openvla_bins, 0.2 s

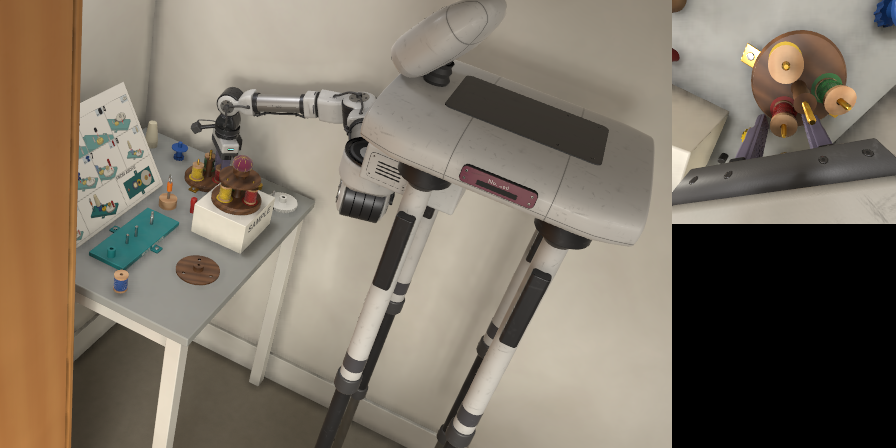R -331 -152 2065, -22 80 56, -36 -60 71, 46. Base. Camera 1170, 23 -79 -57

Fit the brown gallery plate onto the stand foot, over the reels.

132 113 114 128 128 128 117 128 128 128
